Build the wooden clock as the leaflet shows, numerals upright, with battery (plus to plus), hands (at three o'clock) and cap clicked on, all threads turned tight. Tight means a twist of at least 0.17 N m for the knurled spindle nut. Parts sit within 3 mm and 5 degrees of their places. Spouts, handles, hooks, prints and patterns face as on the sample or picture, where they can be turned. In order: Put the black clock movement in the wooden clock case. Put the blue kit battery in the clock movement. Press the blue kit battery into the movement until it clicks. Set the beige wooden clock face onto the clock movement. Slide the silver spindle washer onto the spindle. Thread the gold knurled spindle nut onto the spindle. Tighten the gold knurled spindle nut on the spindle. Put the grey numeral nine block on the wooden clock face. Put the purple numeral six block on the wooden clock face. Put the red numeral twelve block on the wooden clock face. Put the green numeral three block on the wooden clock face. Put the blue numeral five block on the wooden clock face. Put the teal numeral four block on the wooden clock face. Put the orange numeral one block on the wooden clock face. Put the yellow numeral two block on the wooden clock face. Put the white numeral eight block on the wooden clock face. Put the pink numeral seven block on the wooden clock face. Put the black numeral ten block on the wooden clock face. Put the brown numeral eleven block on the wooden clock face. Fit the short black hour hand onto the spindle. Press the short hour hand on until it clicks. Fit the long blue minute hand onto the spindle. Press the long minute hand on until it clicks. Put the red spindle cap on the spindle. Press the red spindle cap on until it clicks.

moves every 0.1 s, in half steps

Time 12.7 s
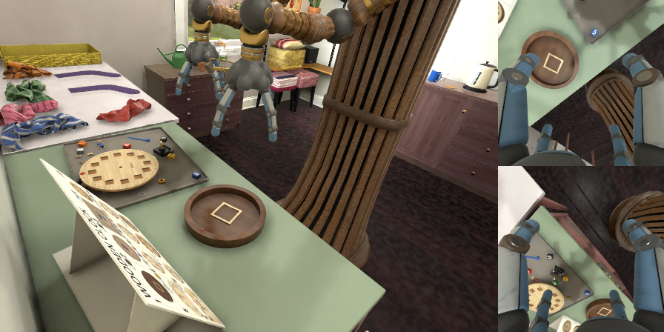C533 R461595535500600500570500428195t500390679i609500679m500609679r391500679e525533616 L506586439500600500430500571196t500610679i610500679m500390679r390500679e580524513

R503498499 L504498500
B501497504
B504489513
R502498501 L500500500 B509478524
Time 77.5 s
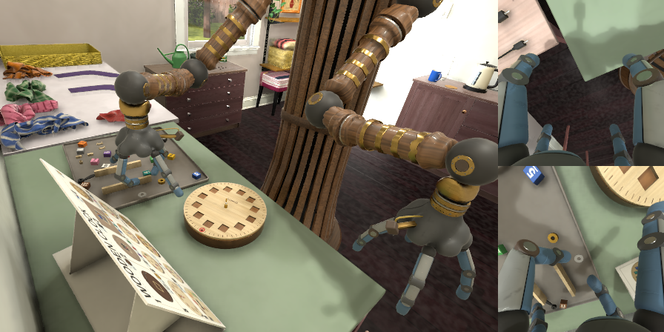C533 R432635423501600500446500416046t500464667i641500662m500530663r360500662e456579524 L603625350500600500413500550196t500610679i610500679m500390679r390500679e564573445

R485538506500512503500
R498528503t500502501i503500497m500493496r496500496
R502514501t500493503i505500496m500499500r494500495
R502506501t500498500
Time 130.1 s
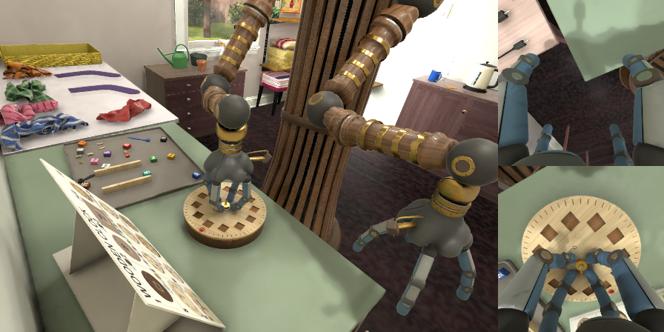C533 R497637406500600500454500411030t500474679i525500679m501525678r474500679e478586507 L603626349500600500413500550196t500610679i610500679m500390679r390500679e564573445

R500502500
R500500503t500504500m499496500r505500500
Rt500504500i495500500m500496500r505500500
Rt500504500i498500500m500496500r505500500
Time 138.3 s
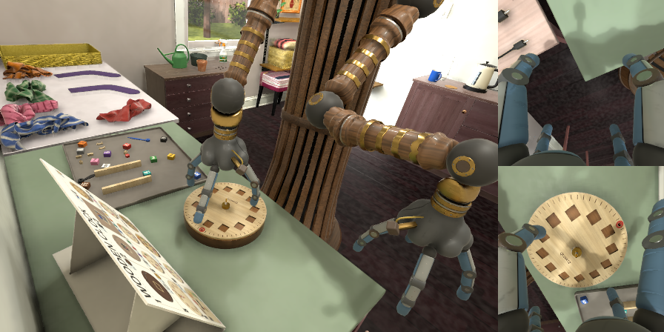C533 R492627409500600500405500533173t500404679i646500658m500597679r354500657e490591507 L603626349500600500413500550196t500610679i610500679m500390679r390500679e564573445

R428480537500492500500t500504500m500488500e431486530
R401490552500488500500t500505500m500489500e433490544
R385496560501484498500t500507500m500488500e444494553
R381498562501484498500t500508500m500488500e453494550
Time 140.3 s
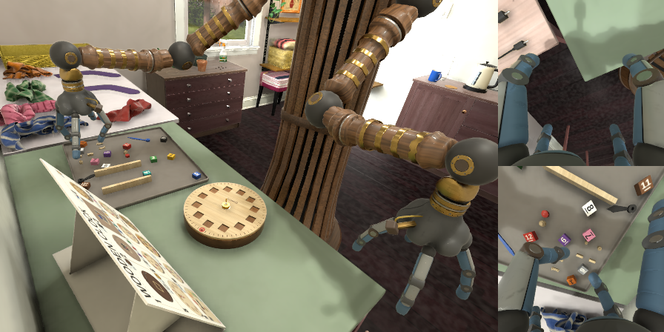C533 R365633473502600500404502473054t500459677i645500658m500532677r355500658e439568546 L603625350500600500413500550196t500610679i610500679m500390679r390500679e564573444

R441524530500494503500t500508498i499500501m500493497r502500502e477470487
R471512515499496504500t500496503i501500498m500511504r497500498
R494504505t500498502
R502500501500500503500i502500498
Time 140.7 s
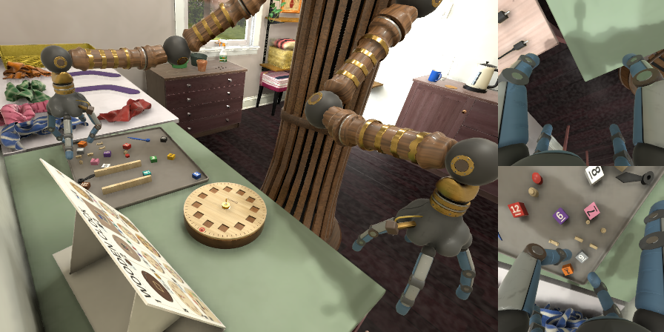C533 R356637478500600500405500469054t500462679i643500661m500535678r354500657e436564546 L603625350500600500413500550196t500610679i610500679m500390679r390500679e564573444

Ri503500497
Ri503500497
Ri505500496
R504496501i503500497
hold
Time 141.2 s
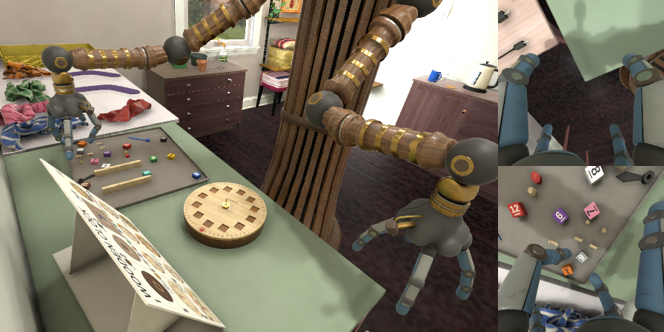C533 R356637478500600500405500470057t500461679i642500661m500538679r354500657e436564546 L603625350500600500413500550196t500610679i610500679m500390679r390500679e564573444

Ri505500496
Ri505500496
hold
hold
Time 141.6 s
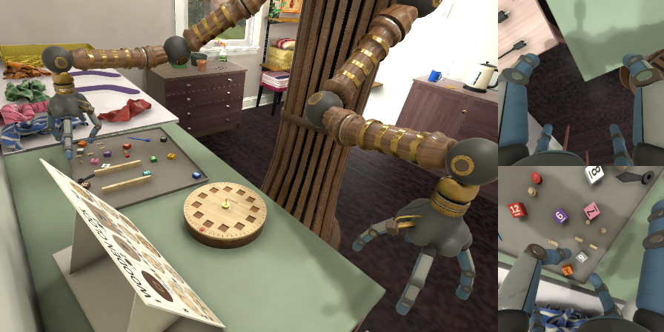C533 R356637477500600500405500470057t500461679i646500658m500538679r354500657e436564546 L603625350500600500413500550196t500610679i610500679m500390679r390500679e564573444

hold
hold
hold
R504496501
hold
hold
hold
hold
R503496500
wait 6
R503502500t500506500m500495500
R503510500
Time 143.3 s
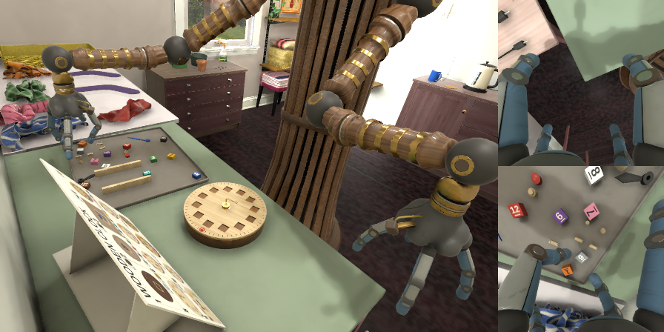C533 R356637477500600500405500470055t500463679i646500657m500538679r354500657e436564545 L603625350500600500413500550196t500610679i610500679m500390679r390500679e564573444

R503518500t500506500m500495500
R503522500t500506500m500495500
R503524500t500506500m500495500
R503522500t500506500m500495500
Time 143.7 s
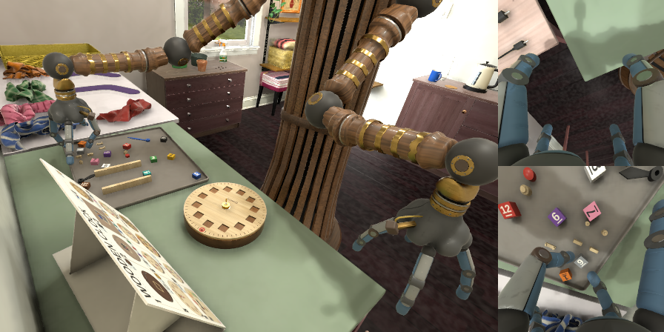C533 R356642477500600500405500470040t500471679i646500657m500531679r354500657e437565544 L603625350500600500413500550196t500610679i610500679m500390679r390500679e564573444

R504516501t500506500m500495500
R503508502t500506500m500495500
R502502501t500506500m500495500
Rt500506500m500494500
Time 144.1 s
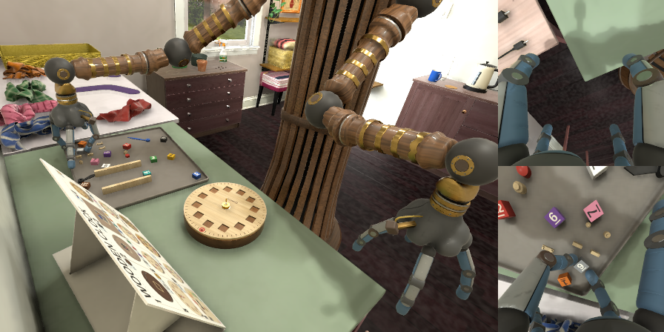C533 R356645477500600500405500470027t500479679i646500657m500526679r354500657e437565543 L603625350500600500413500550196t500610679i610500679m500390679r390500679e564573444

Rt500506500m500494500
Rt500506499m500494499
Rt500502499m500498499
Rt500504497i498500501m500493496r502500501
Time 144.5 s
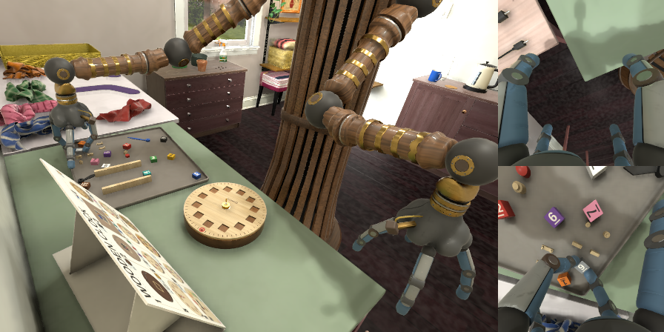C533 R356645477500600500405500470019t500483680i646500657m500522680r354500657e437565543 L603625350500600500413500550196t500610679i610500679m500390679r390500679e564573444

Rt500507496i495500504m500489494r505500504
R504492501t500509495i492500506m500487493r507500506
R506484499i492500506r508500506
R516466495500492500500i492500506r508500506
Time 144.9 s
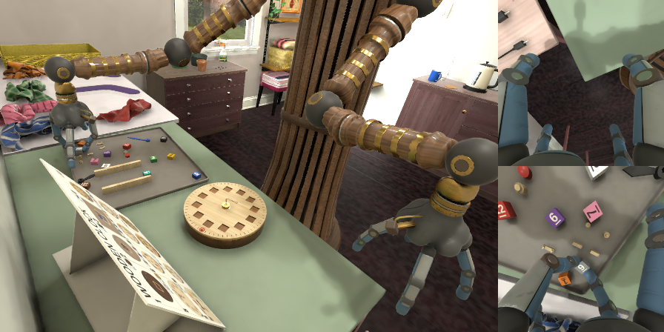C533 R357644477500600500405500470018t500484679i639500663m500521679r361500663e437565544 L603625350500600500413500550196t500610679i610500679m500390679r390500679e564573444

R534444486500478500500i492500506r508500506
R562426470500458500500i492500505r508500505e501504518
R590416456500440500500i492500505r508500505e502504517
R610420446501426498500i492500505r508500505e504504508
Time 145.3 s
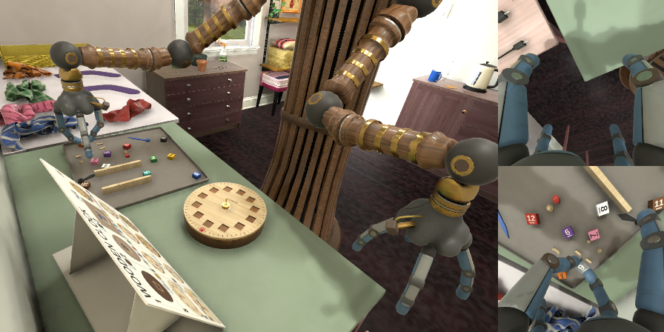C533 R369629470499600500418499442018t500484679i629500670m500521679r371500670e439568549 L603625350500600500413500550196t500610679i610500679m500390679r390500679e564573444

R621432439501418498500i492500505r508500505e501502498
R625456438501414496500i491500505r509500505e501502493
R624476439501414496500i492500504e501500486
R624490439501416498500e500500480
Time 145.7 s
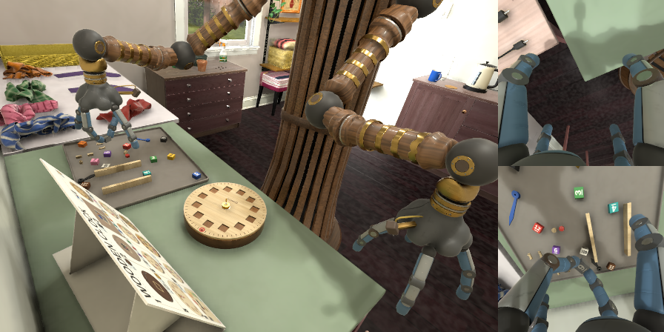C533 R395619457499600500470499405018t500484679i619500675m500521679r380500675e440569550 L603625350500600500413500550196t500610679i610500679m500390679r390500679e564573444

R625496440501416498500i496500502r504500501e500498474
R626498439500414497500e489484471
R625498438500414497500e473464466
R624498439501416498500e476464456
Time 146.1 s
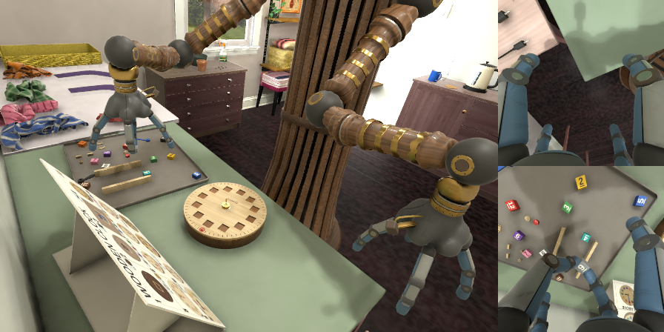C533 R422618443499600500534500406018t500484679i616500677m500521679r384500677e438566545 L603625350500600500413500550196t500610679i610500679m500390679r390500679e564573444

R624498439500416497500e487474442
R625500440500416497500e495478435
R624498439500416497500
R624498439500416497500
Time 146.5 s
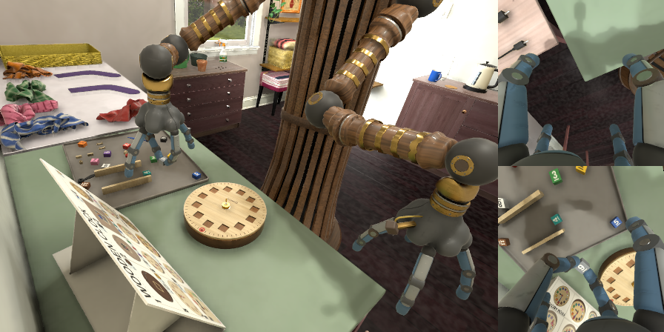C533 R449618429499600500584501446018t500484679i615500677m500521679r384500676e436561532 L603625350500600500413500550196t500610679i610500679m500390679r390500679e564573445

R624498439498416499500
R624498439498416499500
R622500441498416499500e518466402
R622508441498418499500e526468401
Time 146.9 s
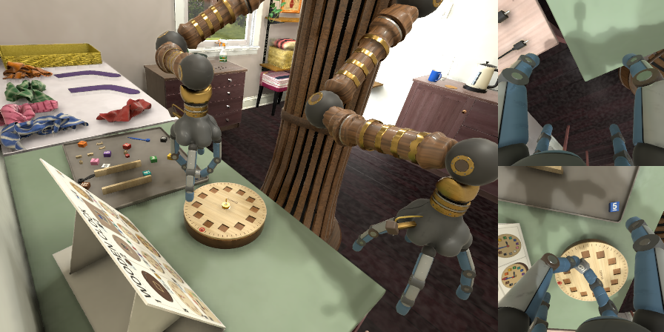C533 R477619415499600500600501510018t500484679i615500677m500521679r384500676e438554512 L603625350500600500413500550196t500610679i610500679m500390679r390500679e564573445

R621516439498418499500e537474400
R620530441498418499500e551482403
R617542444498420499500e563492410
R602542450498430499500e566504425
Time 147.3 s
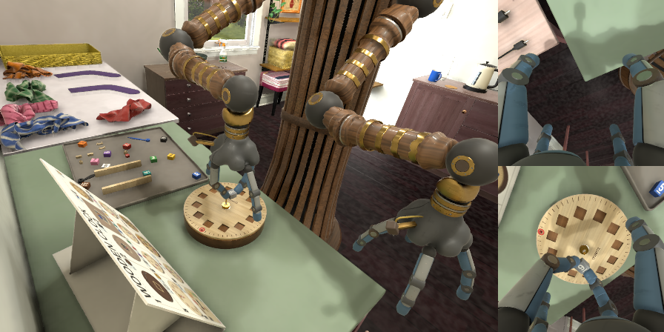C533 R503625402500600501574500567018t500484679i615500677m500521679r384500676e449550490 L603625349500600500413500550196t500610679i610500679m500390679r390500679e564573445

R582536460498444499500
R550524475497466498500
R521510489496484499500
R506502499
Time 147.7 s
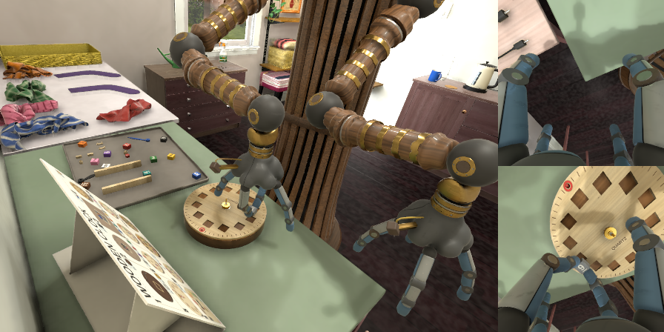C533 R516631395500600501550500586018t500484679i615500677m500521679r384500676e458550481 L603626349500600500413500550196t500610679i610500679m500390679r390500679e564573445

R499500502498500499500
R499500502
hold
hold
hold
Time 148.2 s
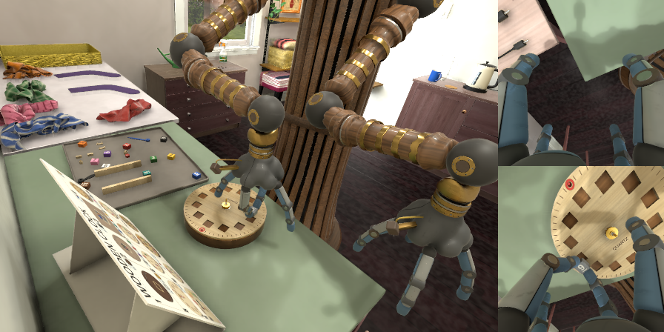C533 R516632395500600500550500587018t500484679i615500677m500521679r384500676e458550481 L603626349500600500413500550196t500610679i610500679m500390679r390500679e564573445

R498498503
hold
R498500503
hold
